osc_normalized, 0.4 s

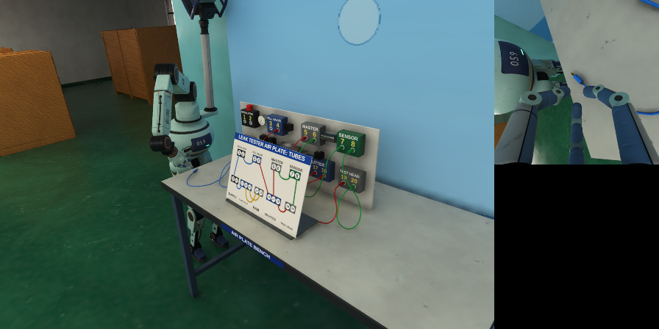R 313 -249 75, -28 64 -71, 30 -65 -70, 24, tips 0 -20 146, 17 11 147, -18 10 147. Base. Camera 1667 -1032 738, -68 60 -41, 68 73 -7

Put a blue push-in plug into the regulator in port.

[-0.013, 0.012, -0.041, 0.007, 0.015, 0.027, 0.66, 0.000, 0.000, 0.000, 0.000, 0.000, 0.000, 0.000, 0.000, 0.000, 0.000, 0.000, 0.000]
